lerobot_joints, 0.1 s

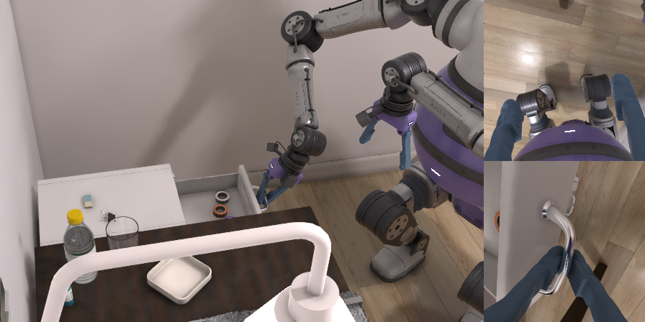R joints 40 54 -82 102 19 -64 6, 464 -342 27, 45 -23 -86, -76 40 -51, 2. L joints 87 1 -84 96 88 -96 96, 369 -75 323, 0 0 -100, 0 -100 0, 100. Torso joints 13. Camera 1417 551 1286, -53 -54 -65, -75 66 5
{"right_j1.pos": 40.1, "right_j2.pos": 54.2, "right_j3.pos": -81.7, "right_j4.pos": 101.8, "right_j5.pos": 19.4, "right_j6.pos": -64.1, "right_j7.pos": 5.9, "right_grip.pos": 2, "left_j1.pos": 87.5, "left_j2.pos": 0.7, "left_j3.pos": -83.8, "left_j4.pos": 96.4, "left_j5.pos": 88.2, "left_j6.pos": -96.4, "left_j7.pos": 95.6, "left_grip.pos": 100, "t1.pos": 12.8}

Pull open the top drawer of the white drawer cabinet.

{"right_j1.pos": 40.1, "right_j2.pos": 54.4, "right_j3.pos": -81.7, "right_j4.pos": 102.0, "right_j5.pos": 19.8, "right_j6.pos": -64.1, "right_j7.pos": 5.6, "right_grip.pos": 0, "left_j1.pos": 87.5, "left_j2.pos": 0.7, "left_j3.pos": -83.8, "left_j4.pos": 96.5, "left_j5.pos": 88.2, "left_j6.pos": -96.4, "left_j7.pos": 95.6, "left_grip.pos": 100, "t1.pos": 12.9}
